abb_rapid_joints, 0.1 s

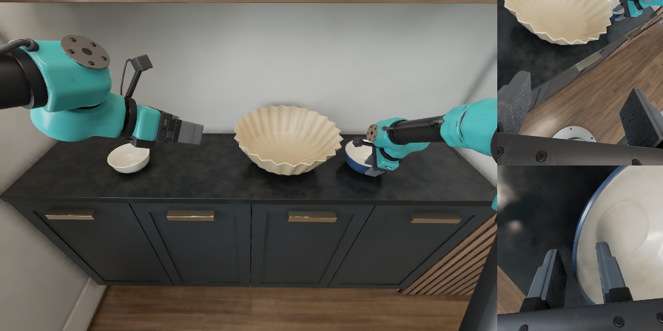R joints 4 35 94 -19 33 101, 702 -347 67, 31 13 -94, 95 -10 30, 34. L joints -14 -10 120 30 31 134, 442 197 351, 58 -63 -52, -62 -76 22, 94. Camera 53 10 613, 74 9 -67, 12 -99 0
T_ROB_R: MoveAbsJ [3.7,34.8,94.0,-18.6,33.5,101.5], vmax, fine, tool0;
T_ROB_R: g_MoveTo 34.0;
T_ROB_L: MoveAbsJ [-14.2,-10.5,119.7,29.9,30.8,134.2], vmax, fine, tool0;
T_ROB_L: g_MoveTo 94.0;

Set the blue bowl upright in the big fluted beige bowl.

T_ROB_R: g_MoveTo 0.0;
